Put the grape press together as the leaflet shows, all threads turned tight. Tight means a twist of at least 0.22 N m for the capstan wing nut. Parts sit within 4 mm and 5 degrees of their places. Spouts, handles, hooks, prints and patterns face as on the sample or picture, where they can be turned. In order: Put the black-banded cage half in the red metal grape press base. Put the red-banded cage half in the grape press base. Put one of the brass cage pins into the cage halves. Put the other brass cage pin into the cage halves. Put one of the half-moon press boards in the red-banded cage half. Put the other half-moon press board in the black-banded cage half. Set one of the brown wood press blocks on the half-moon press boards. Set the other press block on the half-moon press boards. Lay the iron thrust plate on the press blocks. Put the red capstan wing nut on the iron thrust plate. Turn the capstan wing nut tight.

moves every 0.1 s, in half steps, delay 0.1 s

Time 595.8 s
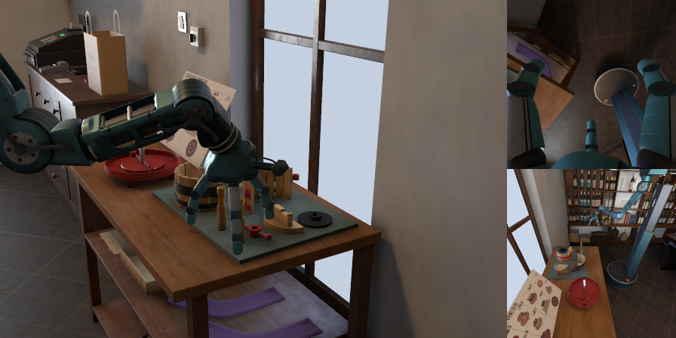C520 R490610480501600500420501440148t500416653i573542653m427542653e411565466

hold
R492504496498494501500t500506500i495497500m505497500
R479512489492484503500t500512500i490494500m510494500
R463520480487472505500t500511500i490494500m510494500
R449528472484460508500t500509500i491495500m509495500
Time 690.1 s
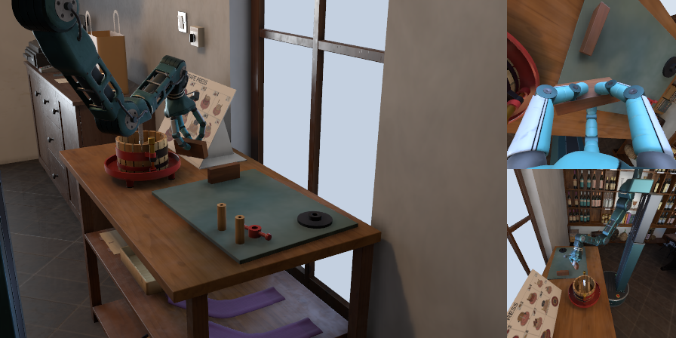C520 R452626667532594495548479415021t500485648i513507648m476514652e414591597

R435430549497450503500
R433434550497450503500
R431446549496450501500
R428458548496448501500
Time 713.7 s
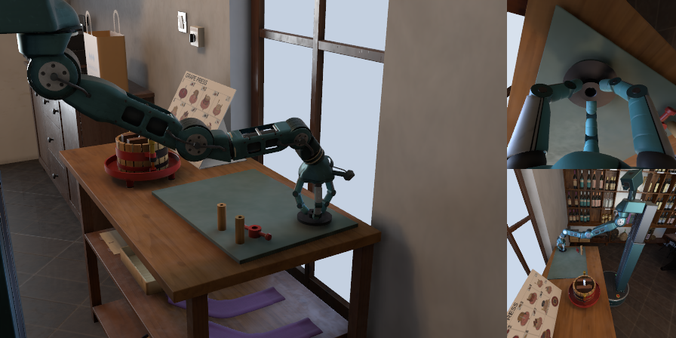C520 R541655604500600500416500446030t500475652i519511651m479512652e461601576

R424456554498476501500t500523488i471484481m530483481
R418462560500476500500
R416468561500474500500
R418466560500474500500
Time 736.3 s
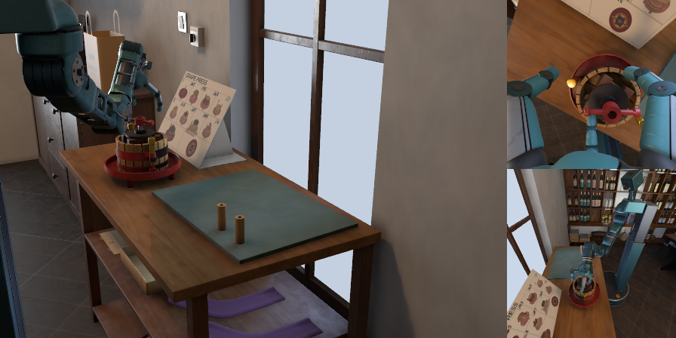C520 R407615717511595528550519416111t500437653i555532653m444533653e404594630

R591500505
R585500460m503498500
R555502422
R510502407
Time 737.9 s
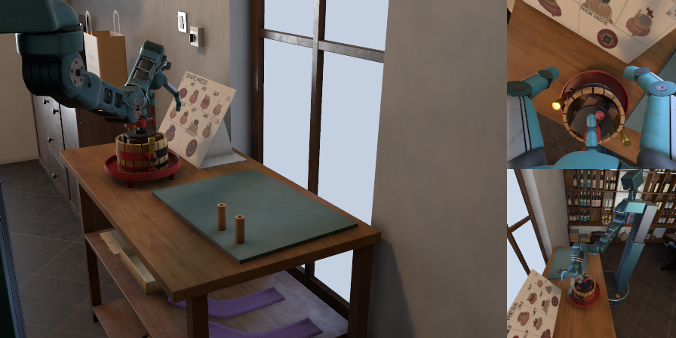C520 R422616718511595528550520416111t500437653i555532653m443533652e411593629

R471504410
R435504434
R410504476
R408504523m498501499
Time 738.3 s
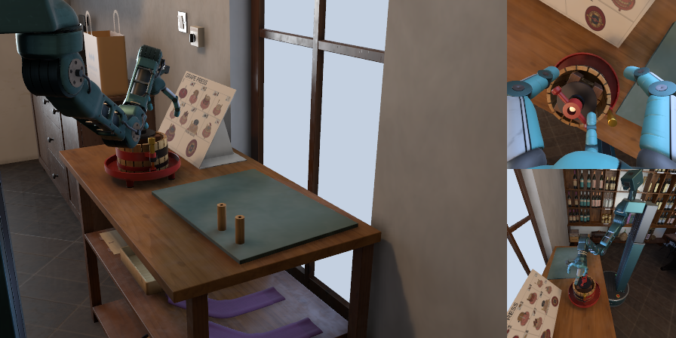C520 R419616701511595530550520416109t500437653i555532653m447531653e409607620

R431504566
R471502589
R520500590m498501500
R562500569
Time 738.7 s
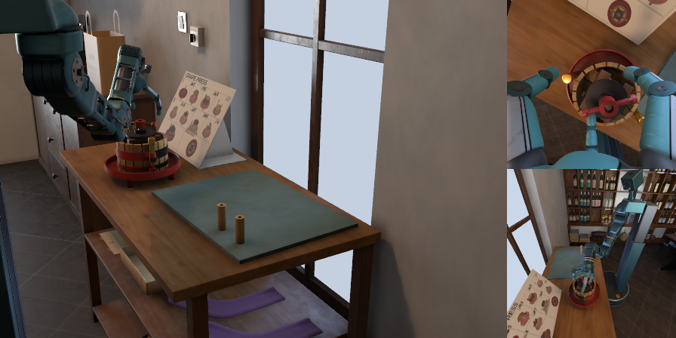C520 R406617714511595528550519416110t500436653i555532653m444532652e402597628

R591500528
R594500483m503499500
R573500439
R534502413m503498500
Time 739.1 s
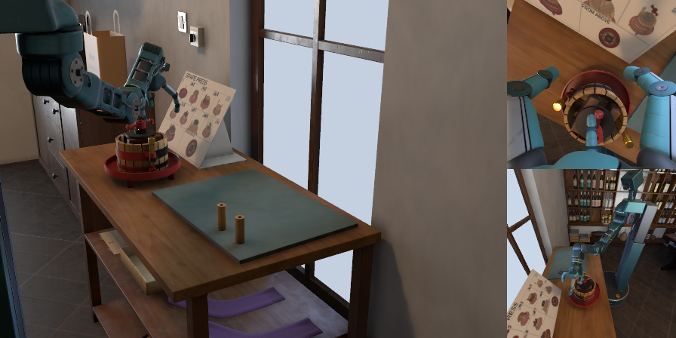C520 R421617719511595528550520416111t500437653i555532653m443533652e410593629

R483502408
R443504425
R412506464
R406504511m498501500
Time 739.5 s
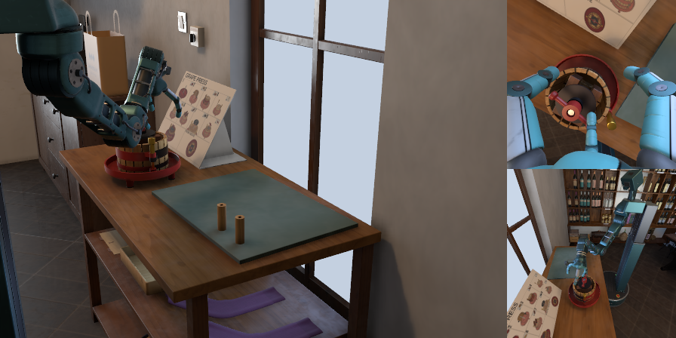C520 R418618700511595530550520416108t500437653i555532653m448530652e407609619

R423502558m497502500
R461502585
R510502592m497502500
R550500578
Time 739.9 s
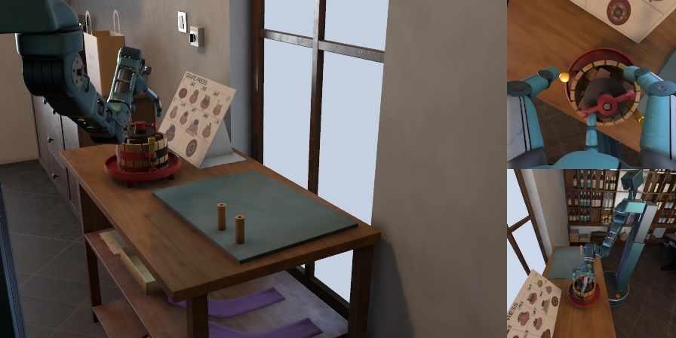C520 R405618710511595528550519416110t500436653i555532653m446531652e401603624

R575498543
R578498510
R565500485m503498501
R543500473m504498501
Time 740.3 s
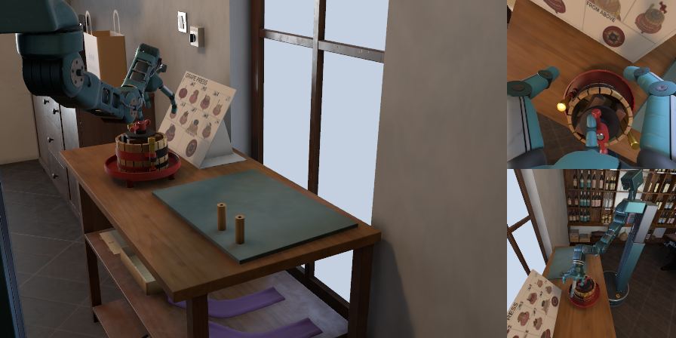C520 R420618720511595528550520416112t500437653i555532653m442534652e410593629

R528500473
R525502476m503498500
R527502480
Rm499501499
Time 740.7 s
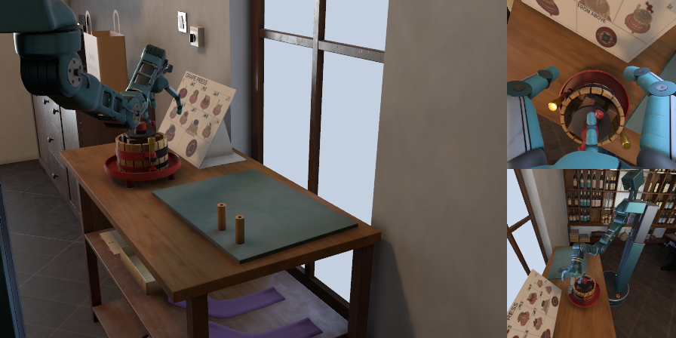C520 R421618717510595530548522415107t500437653i555532653m448530653e411596627

R525504487m497502499
Rm495503499
R520500491
R510486503m494503500
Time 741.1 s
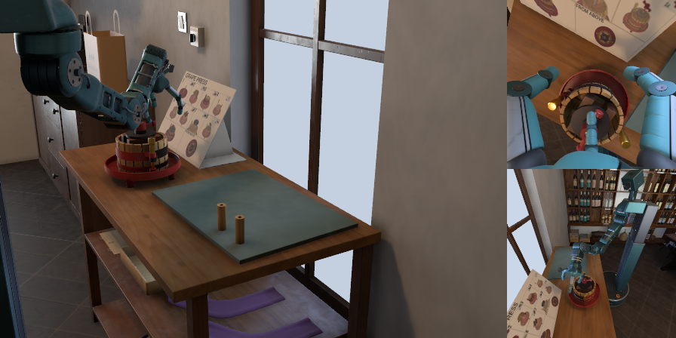C520 R422618717510595530547522415107t500436653i555532653m449529652e411596627

R500464504m494504500
R489438487m495503499
R476434464m499501500
R459454441m502499500
